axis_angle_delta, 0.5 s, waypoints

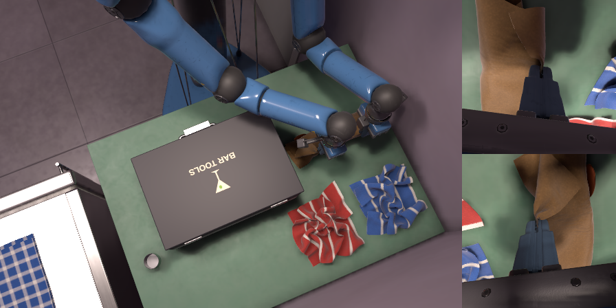R 493 166 74, 2 0 -100, -100 -2 -2, 2. L 489 307 73, 11 0 -99, 99 2 11, 2. Base. Camera 674 -210 1339, -21 8 -97, 37 93 0

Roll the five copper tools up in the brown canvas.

right position: -4.1 0.0 1.3; rotation: -0.01 -1.00 0.00 7.6; gripper: 0.0
left position: -4.1 -0.1 1.3; rotation: 0.01 -1.00 0.01 8.8; gripper: 0.0
base: 0.0 0.0 0.0
